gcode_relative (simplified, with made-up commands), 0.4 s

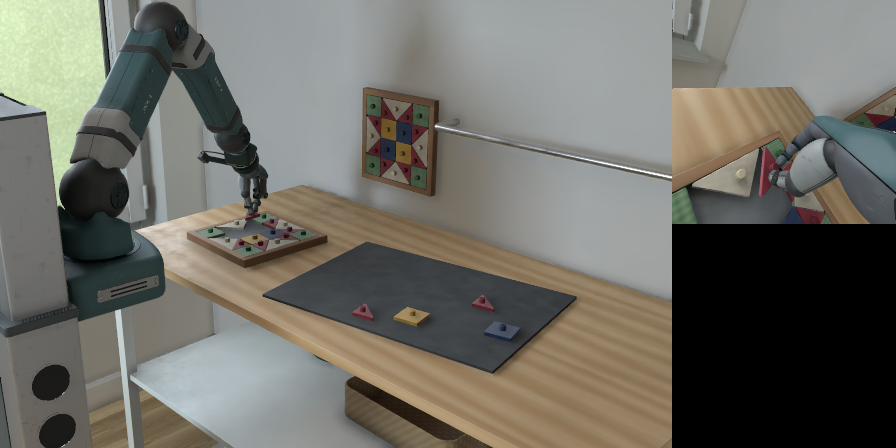R 575 284 58, -2 3 -100, 91 42 0, 1, tips 15 35 124, 16 57 125, 6 44 69. Base. Camera -488 -1322 710, 60 73 -34, 77 -64 0

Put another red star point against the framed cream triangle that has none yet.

G91 G1 X0.3 Y-0.5 Z-5.4 A1.2 B0.8 C-2.0 S0.0
